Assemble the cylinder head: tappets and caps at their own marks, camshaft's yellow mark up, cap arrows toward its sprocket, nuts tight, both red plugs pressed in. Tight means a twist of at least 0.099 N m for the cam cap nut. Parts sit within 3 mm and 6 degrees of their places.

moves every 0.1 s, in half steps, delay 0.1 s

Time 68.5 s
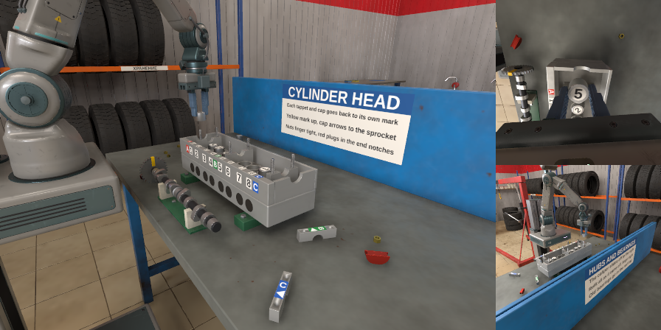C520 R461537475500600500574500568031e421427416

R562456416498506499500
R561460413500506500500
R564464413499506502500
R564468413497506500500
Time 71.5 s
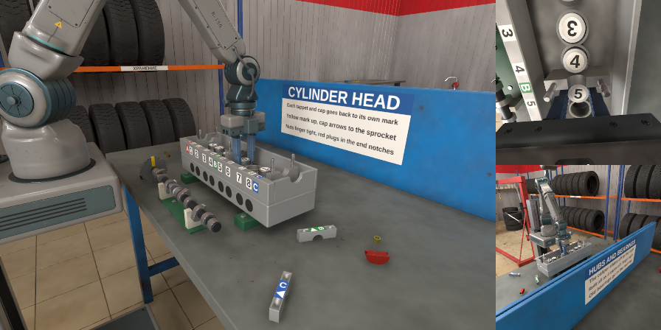C520 R494563430501600500582500557031e443437404

R500500500500500500512
hold
R500500500
hold
R500492500
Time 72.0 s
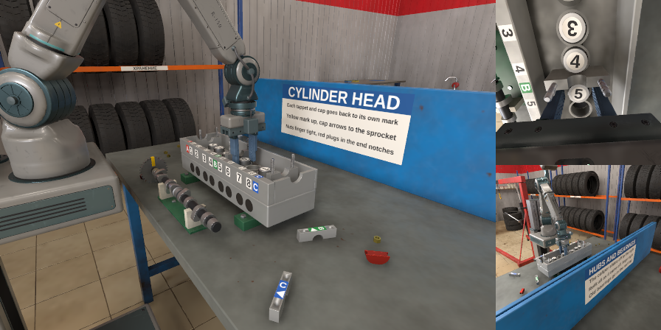C520 R494563430501600500582500557043e443437404

R500478500
R500458500
R500438500
R498422499
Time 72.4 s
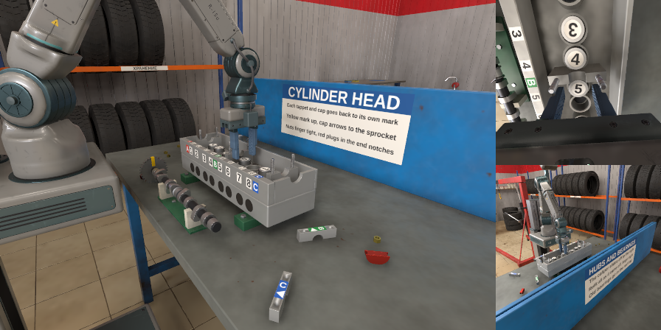C520 R494555430501600500582500557043e438434403

R498416499
R500428500
R500450500
R500472500
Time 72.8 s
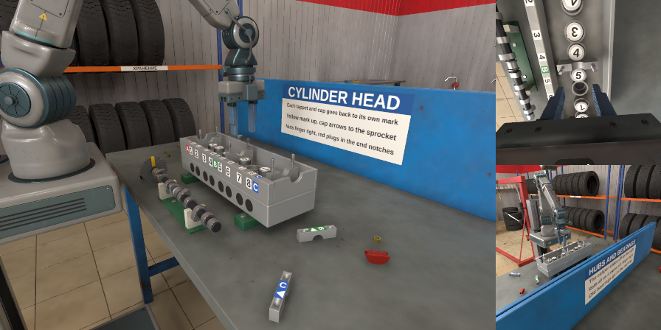C520 R494541430501600500582499557043e429429402

hold
R500498500
hold
hold
B499500497
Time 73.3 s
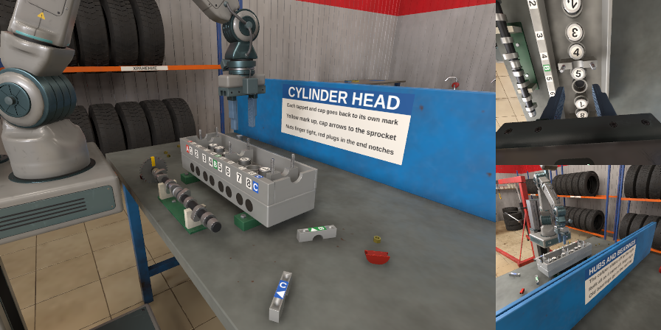C520 R494539430501600500582500557043e428428402

B496500490
R500500500 B491500478
B487500465
R500498497 B483501453
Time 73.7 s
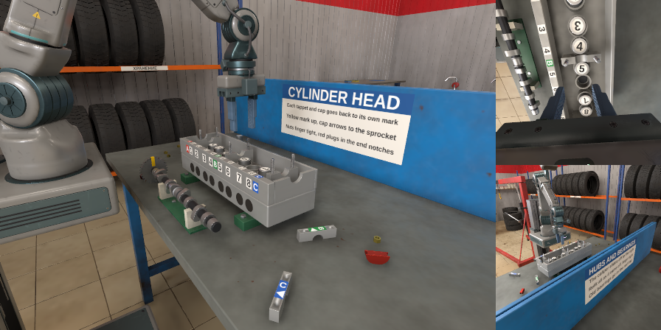C520 R493540422501600500585500553043e426428397

B479501443
R499500497 B475502435
B472502429
R499500497 B470502424
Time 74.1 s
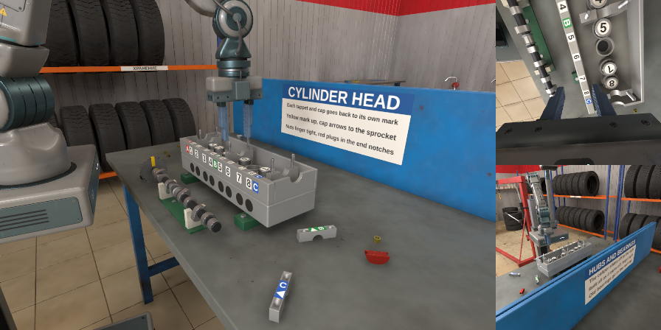C520 R488540395501600500593500537043e418428383

B469502421
B468503418
B468503417
B469503420
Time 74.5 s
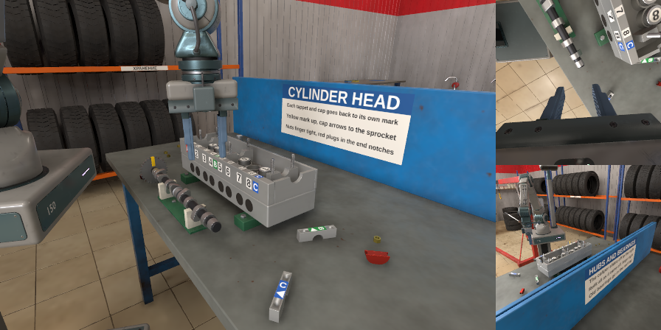C520 R472540358500600500599500511043e403428367

B470502425
B472502429
B475502435
B478502442
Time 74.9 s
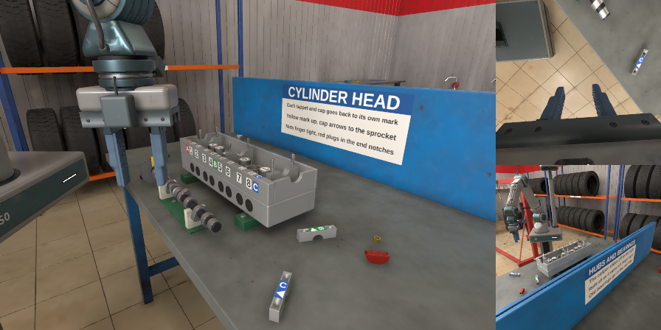C520 R455539336500600500600500493043e387428356

R502500502 B482501453
B486501465
B490501475
B494501486
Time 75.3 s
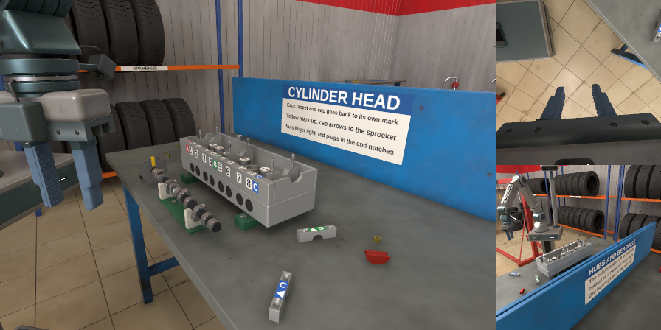C520 R443539324500600500598500482043e378428352

R502500502 B498501497
B500501508
B501501517
B500501526
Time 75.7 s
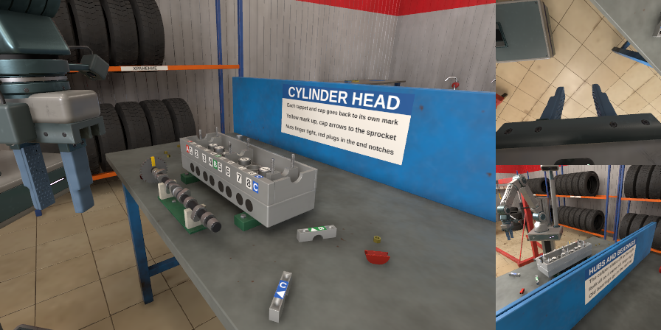C520 R444539326500600500599500483043e378428352

R500500502 B500501535
B500501544
B500501552
B500501558
